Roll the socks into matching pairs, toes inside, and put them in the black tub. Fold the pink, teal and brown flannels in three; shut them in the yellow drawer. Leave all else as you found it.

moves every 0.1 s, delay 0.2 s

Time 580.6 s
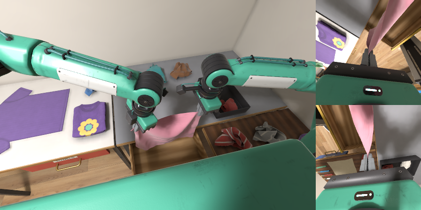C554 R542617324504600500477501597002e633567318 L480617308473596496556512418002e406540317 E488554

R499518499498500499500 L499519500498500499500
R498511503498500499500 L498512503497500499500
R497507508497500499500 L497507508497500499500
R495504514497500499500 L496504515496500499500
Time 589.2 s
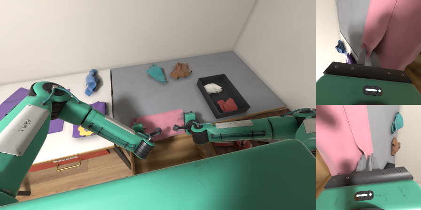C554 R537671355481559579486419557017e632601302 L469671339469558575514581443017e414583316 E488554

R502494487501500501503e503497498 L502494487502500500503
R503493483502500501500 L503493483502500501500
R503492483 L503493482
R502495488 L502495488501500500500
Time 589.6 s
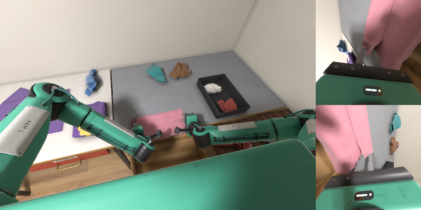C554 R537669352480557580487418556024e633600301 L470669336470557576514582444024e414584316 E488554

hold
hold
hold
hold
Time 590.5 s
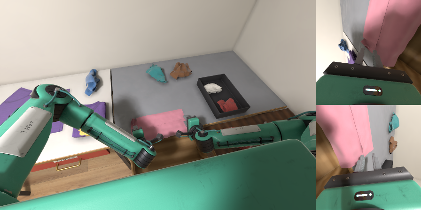C554 R539667345480556581487417554028e635599298 L471667329471556578513583446033e415586315 E488554

R504498477 L501499477502505497500e501507497
R503500484502500500504 L500500484502504498504e496510495
R502503489 L500503489502502499500e494515492
R501506493502500501504 L500507492502501500504e494517491
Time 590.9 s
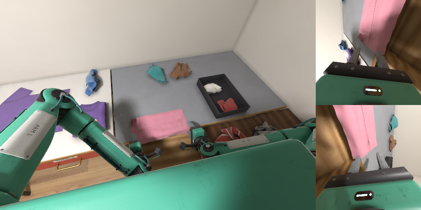C554 R541666333480554582487416552050e638600294 L472666317478554581513584448050e416589315 E488554

R500511496 L500511495e494519489
R500515496501500500504 L500515496502500500504e492523486
R500515497502500500500 L500516497e491523484
R499515498 L499515499501500500500e490522483
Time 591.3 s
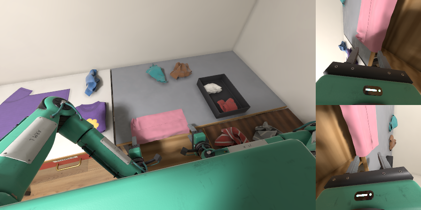C554 R542669330480551583488414550058e638602292 L472669313480552583512586450058e413597311 E488554

R499514501 L499514501501500500500e489519484
R499513504 L498513504e488516485
R498510507 L497510507e489510489
R497507508 L497507508e491506492
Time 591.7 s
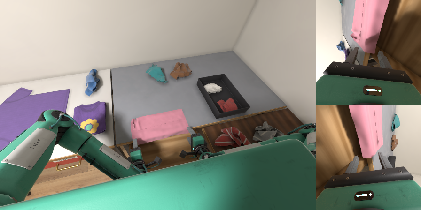C554 R542675329480550584488413549062e636605291 L472675313480550584512586451062e409606304 E488554

R497503509 L497503509e492503494
R497500509 L497501508e492502495
R497499509 L497499509500500500500e491502495
R497498509 L497499509e492501495
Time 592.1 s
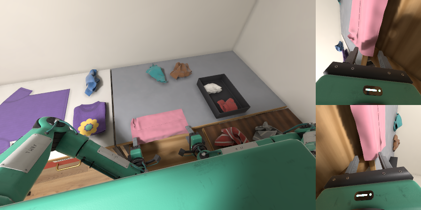C554 R542679333480550584488413549062e634606293 L471679316480550584512587451062e405609300 E488554

R498498505 L498499506e495500497
R499499501
hold
hold
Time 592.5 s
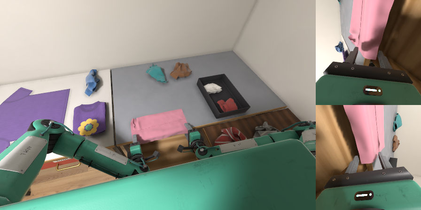C554 R541679337480550584488413549062e633606294 L471679320480550584512586451062e402610298 E488554

R500497500500500500497 L499498501500500500497e497501498
R500495501500500500495 L499498503500500500495e494503495
R499494501 L499497501e494504493
R500495499501500500497 L499496498501500500497e494504493
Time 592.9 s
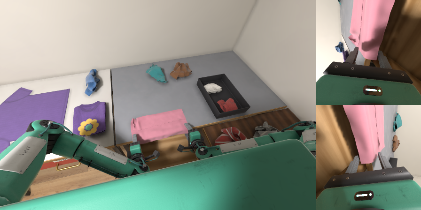C554 R541678337480550584488413549057e633606294 L470679321480550584512586451057e401610297 E488554

R500495497 L499495497e494505493
R500495496500500500495 L500495497500500500495e494505493
R500494496 L500495496e495505493
R501494495500500500495 L501494495500500500495e495506492
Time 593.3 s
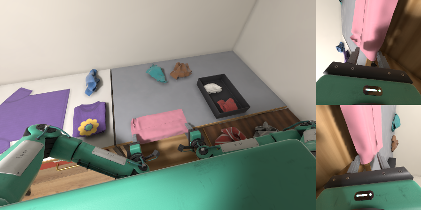C554 R541677337479550584489413548049e634605294 L470677321480550584512587452049e399612295 E488554

R501495494 L501494494e495507491
R501495494500500500494 L500495494501500500494e496507491
R500495494 L500496494e496506492
R500496494500500500494 L500496495500500500494e497505493
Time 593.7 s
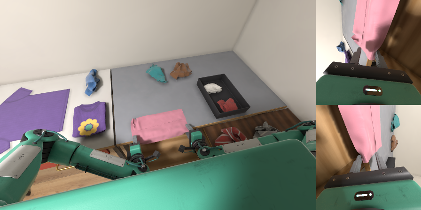C554 R542675335479550584489413549038e635604294 L471675319480550584512586451038e397615291 E488554

R500497496 L500497496e498503495
R500497497501500500495 L500497497500500500495
R500497498 L500497498
R500497500500500500495 L499498499500500500495
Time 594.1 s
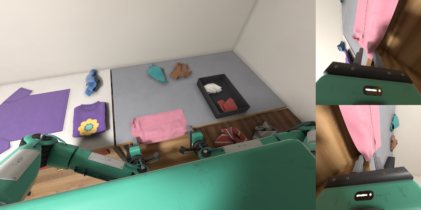C554 R542674334479550584489413549032e636604293 L471674317480550584512586451032e396617288 E488554

R499498502 L499498501
R498498502 L499499503
L499499502
R499499500
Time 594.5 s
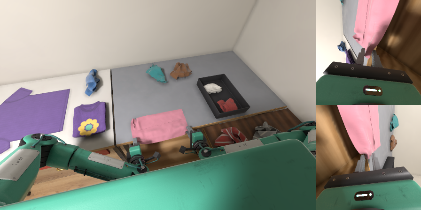C554 R542673334479550584489413549022e636603293 L471674318480550584512586451022e396617288 E488554

hold
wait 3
R500499497 L499500497
R501499495 L500500495
R501499494 L500500494
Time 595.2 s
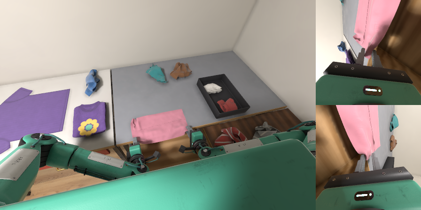C554 R542673334479550584489413549022e636604293 L471674318480550584512586451022e395617288 E488554

R501500494 L501499494e498507492
R501500494 L500499494e496509489
R501499494 L500500494e497508490
L500500496e499504494
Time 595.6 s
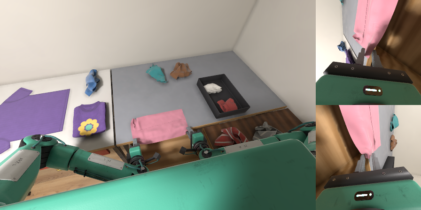C554 R542673332479550584489413549022e636604292 L471674316480550584512586451022e395619286 E488554

hold
hold
hold
hold
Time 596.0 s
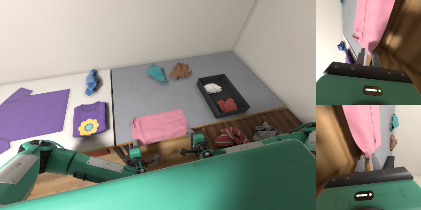C554 R543673331479550584489413548022e637603292 L472674315480550584512586451022e395621284 E488554

R500499497
R501500494 L499499499
R501500494
R501500495500500499495 L499499498501500500495
hold
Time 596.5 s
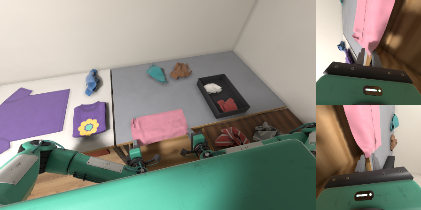C554 R543673330479550584489413549022e637604291 L472674315480550584512586451022e395621284 E488554

R500500497500500500496 L499501499500500500494
R500501498 L500501499500500500496
R500502498501500500496 L500502498500500500494
R499502498 L500502498500500500496
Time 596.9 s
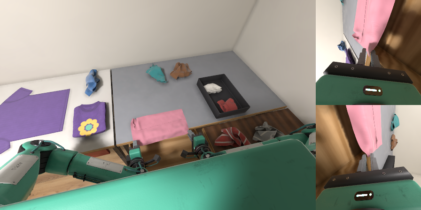C554 R543674329480550584488413549013e637604291 L471674315480550584512587451016e395621283 E488554

R499502497500500500497 L499502498500500500497
R500502497 L499502497
R500502498500500500497 L500502497500500500497
hold
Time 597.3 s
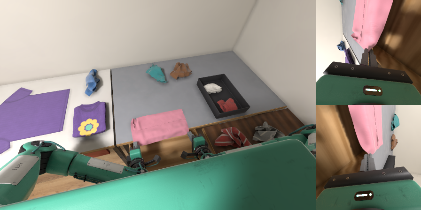C554 R543675329480550584488413548002e637605290 L472675314480550584511587451004e395621283 E488554

hold
R500499499500500500504
hold
L499499499500500500504
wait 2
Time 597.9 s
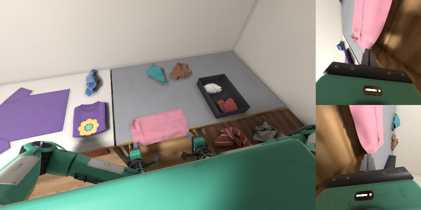C554 R544675328479550584489413548001e637605290 L472676314480550584511587451002e395622283 E488554

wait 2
R499494502495500498500 L500494500496500498500
R498489504490500497500e503487511 L499489500491500497500
R497487506488500497500 L498487501488500497500
R497488506488500497500 L498488502488501497500
R497488507488500497500 L499488503488501497500
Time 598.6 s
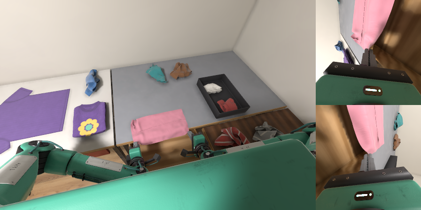C554 R543673329481556581487417555001e637602292 L472673314481556581513583446002e393620283 E488554

R497488508488500497500 L498489503487500497500e491486506
R497489508486500497500 L498490505486500497500
R497489509484500497500 L498490507484500496500
R497490509483500496500 L497490509483500496500
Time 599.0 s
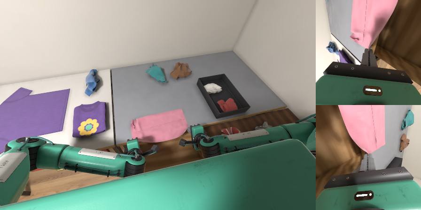C554 R543669333484570569483429568001e638596297 L471669316484571569516571431002e389615285 E488554

R497490509483500496500 L496490510483500496500
R497492510483500496500 L496492512484500496500
R496493511483500496500 L496493512484500496500
R496494511483500496500 L497495512483500496500
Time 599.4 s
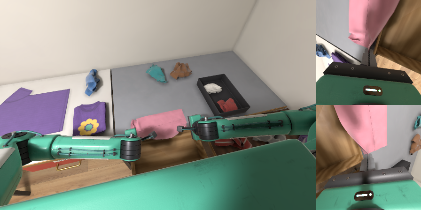C554 R542665337488586550480448583001e637590303 L470665320488586550520551416002e384609287 E488554

R496495511483500496500e486491522 L497496512483500495500e496486508
R496497512483501496500 L496496513484500495500
R496497512483500496500 L496497513484500496500
R496497512483500496500 L496498513483500496500
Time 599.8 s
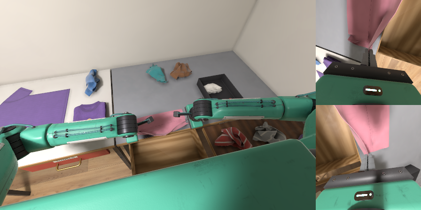C554 R540662343493596528477471593001e633586311 L469663325494596527522528406002e382603290 E488554

R496498513483500496500 L496498513483500496500
R495499514483500496500 L496499514483500496500
R496500514483500496500 L496501514484500496500
R496502514484500496500 L496503514484500496500
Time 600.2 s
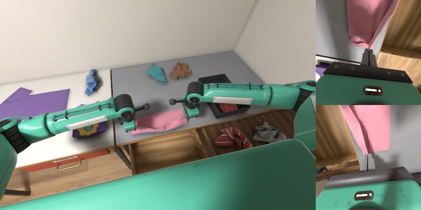C554 R539662348498600506477494597001e626585319 L468662331499600505523506403002e383600293 E488554

R496504513484500496500 L496505513484500496500
R496505513484500496500 L496506513484500496500
R496505514484500496500 L497506513484500496500
R496506513484500496500 L496506513484500496500
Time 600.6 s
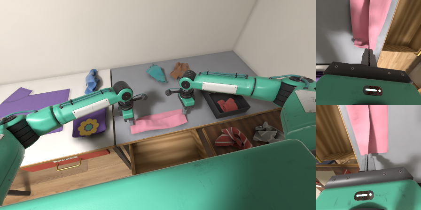C554 R537663355505597478477523595001e616586326 L466663338505597478523477405002e388600296 E488554

R496507512485500496500 L496507512485501496500
R496508511486500496500 L497509511485501497500
R497509510486500496500 L497510510485500497500
R497511510485500496500 L497511510485500497500
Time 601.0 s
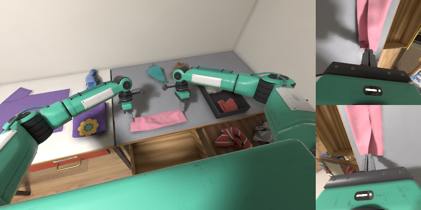C554 R536666361510589455479546586001e602590333 L464666344511589455520454414002e396601300 E488554

R497511509486500497500 L497511509487500497500
R497507505492500498500e469504507 L499506505492500498500
L499501500
hold
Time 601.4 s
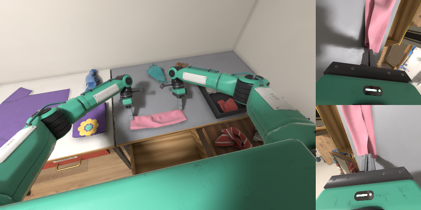C554 R535671366515576437482565574001e586594337 L463671349515576437517435426002e410603305 E488554

hold
R500499499500500500500
hold
hold
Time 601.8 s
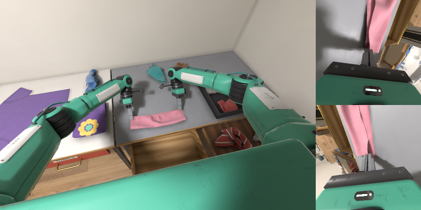C554 R534672366515575436483566573001e584594338 L463672349515575435517433427002e412603306 E488554

hold
R503496501 L499497498
R505494504 L499495498
R505495505 L499495499
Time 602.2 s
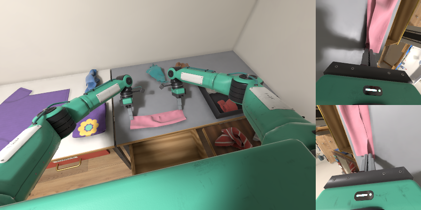C554 R534672366515575435483567573001e584594337 L463672349515575435517433427002e412603306 E488554

R504497503 L498497499
R503498501 L498499498
R501499499 L499500497
R500502499 L500502497
